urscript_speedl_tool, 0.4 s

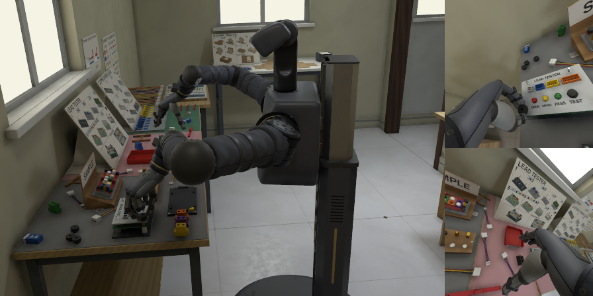R -221 486 1577, 0 100 0, -92 0 40, 96, tips 15 -12 123, 21 106 124, 4 106 125, -13 107 122, -28 104 102. L -248 588 1076, 0 100 1, 90 0 44, 16, tips 14 -31 124, 24 -62 126, 7 -61 125, -10 -41 58, -22 -41 53. Base. Camera 659, -1 35 94, 100 4 0

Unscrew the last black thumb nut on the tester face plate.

speedl(in_tool([0.000, 0.000, 0.000, 0.00, 0.00, 0.00]), a=5) # right
rq_move(0) # right
set_thumb([0.000, 0.000, 0.000]) # right
set_index([0.000, 0.000, 0.000]) # right
set_middle([0.000, 0.000, 0.000]) # right
set_ring([0.000, 0.000, 0.000]) # right
set_little([0.000, 0.000, 0.000]) # right
speedl(in_tool([0.000, 0.000, 0.002, 0.00, 0.00, -2.10]), a=5) # left
rq_move(251) # left
set_thumb([0.003, -0.002, -0.001]) # left
set_index([0.000, 0.000, 0.000]) # left
set_middle([-0.002, 0.003, -0.001]) # left
set_ring([0.000, -0.002, -0.002]) # left
set_little([-0.001, 0.000, -0.002]) # left
set_base([0.000, 0.000, 0.000])
